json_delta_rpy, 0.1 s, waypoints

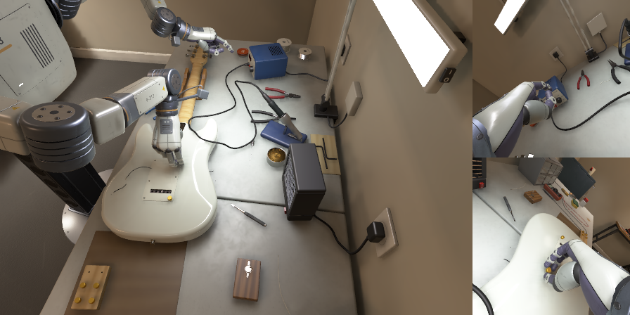R 476 8 80, 1 0 -100, 33 -94 0, 9, tips 14 35 124, 24 58 126, 5 58 125, -10 43 55, -22 42 51. L 430 464 138, 32 20 -93, -79 -48 -37, 0, tips 33 -78 94, 29 -110 121, 5 -40 64, -10 -37 59, -22 -37 54. Base. Camera 791 -405 716, -19 58 -79, 95 31 0

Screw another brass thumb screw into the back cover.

{"right": {"position": {"x": 0.3, "y": 0.7, "z": -0.3}, "rotation": {"roll": 0.0, "pitch": 0.0, "yaw": 15.3}, "grip": 0.19, "thumb": {"thumb_x": 0.9, "thumb_y": -4.7, "thumb_z": 0.1}, "index": {"index_x": 0.1, "index_y": 6.8, "index_z": -0.4}, "middle": {"middle_x": 0.0, "middle_y": 4.8, "middle_z": 0.1}, "ring": {"ring_x": 0.0, "ring_y": -1.0, "ring_z": 2.9}, "little": {"little_x": 0.0, "little_y": -1.5, "little_z": 2.5}}, "left": {"position": {"x": 0.6, "y": 0.1, "z": 0.1}, "rotation": {"roll": -0.2, "pitch": -0.1, "yaw": 0.0}, "thumb": {"thumb_x": 0.3, "thumb_y": -0.2, "thumb_z": 0.3}, "index": {"index_x": -0.1, "index_y": -0.4, "index_z": -0.3}, "middle": {"middle_x": 0.0, "middle_y": 0.0, "middle_z": -0.1}, "ring": {"ring_x": -0.1, "ring_y": -0.1, "ring_z": -0.1}, "little": {"little_x": 0.2, "little_y": 0.1, "little_z": 0.3}}, "base": {"forward": 0.1, "left": 0.0, "turn_left": 0.0}}
